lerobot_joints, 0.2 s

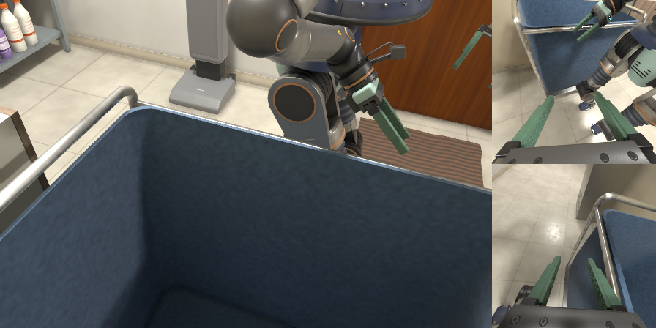R joints -42 55 -52 132 -61 -71 -90, 181 -251 800, 74 -14 -66, -4 -98 17, 52. L joints 22 26 -39 90 84 -87 109, 325 40 828, -36 -69 -63, -93 33 17, 80. Torso joints 395. Camera 69 -919 1276, -21 70 -68, 94 33 5
{"right_j1.pos": -41.6, "right_j2.pos": 54.7, "right_j3.pos": -51.9, "right_j4.pos": 131.7, "right_j5.pos": -61.3, "right_j6.pos": -70.7, "right_j7.pos": -90.1, "right_grip.pos": 65, "left_j1.pos": 22.1, "left_j2.pos": 25.6, "left_j3.pos": -38.7, "left_j4.pos": 89.9, "left_j5.pos": 83.8, "left_j6.pos": -86.6, "left_j7.pos": 108.9, "left_grip.pos": 100, "t1.pos": 394.6}

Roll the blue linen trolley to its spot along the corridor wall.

{"right_j1.pos": -41.1, "right_j2.pos": 54.1, "right_j3.pos": -52.1, "right_j4.pos": 130.4, "right_j5.pos": -61.4, "right_j6.pos": -70.2, "right_j7.pos": -89.6, "right_grip.pos": 65, "left_j1.pos": 22.0, "left_j2.pos": 25.3, "left_j3.pos": -39.0, "left_j4.pos": 88.9, "left_j5.pos": 83.7, "left_j6.pos": -86.2, "left_j7.pos": 108.0, "left_grip.pos": 100, "t1.pos": 420.4}
